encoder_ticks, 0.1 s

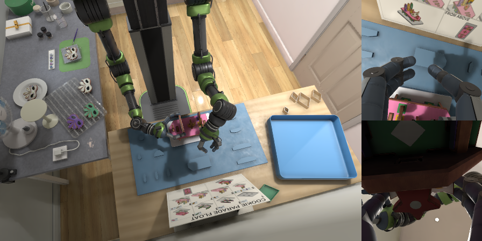R joints -7 -3 82 -73 47 -17, 491 45 126, -2 100 9, -100 -2 0, 97, tips 0 -59 145, 12 55 147, -12 56 146. L joints -1 23 98 39 -90 103, 676 145 201, 39 0 -92, 16 -99 6, 19, tips 0 19 145, 12 -18 146, -12 -18 147. Torso joints 703. Base. Camera 904 -37 1172, -38 8 -92, 23 97 -1
1968,2012,2981,1218,2578,1859,97,0,-59,145,12,55,147,-12,56,146,2039,2315,3164,2490,1024,3225,19,0,19,145,12,-18,146,-12,-18,147,703,0,0,2048

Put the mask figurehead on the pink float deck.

1968,2009,2976,1217,2572,1855,82,0,-53,146,12,52,146,-12,51,147,2039,2315,3164,2490,1024,3225,19,0,18,145,12,-17,146,-12,-18,147,703,0,0,2048
